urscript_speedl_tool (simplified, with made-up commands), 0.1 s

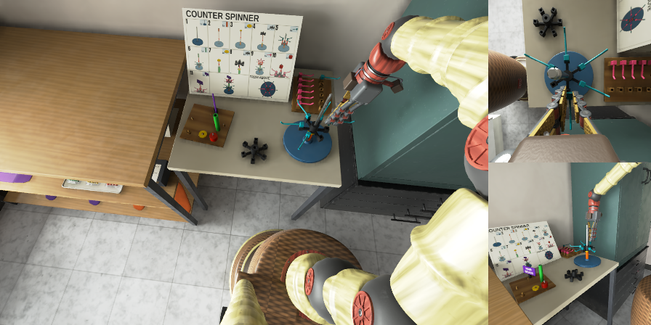R 289 582 430, -18 98 0, 11 2 99, 13. Base. Camera 734, 0 91 42, 100 0 0

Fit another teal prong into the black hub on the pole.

speedl(in_tool([-0.001, -0.009, 0.020, 0.00, 0.00, 0.00]), a=5)
rq_move(255)
set_base([0.000, 0.000, 0.00])
